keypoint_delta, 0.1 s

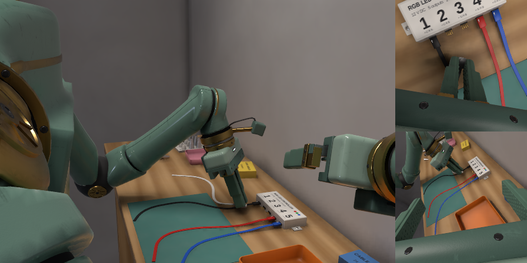R 172 185 476, -13 37 92, 97 23 5, 110. L 88 372 786, 34 93 -12, -33 0 -94, 9. Camera 403, 0 27 96, 100 0 0

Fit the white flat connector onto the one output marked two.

R500500500 L503502493512499522500499508
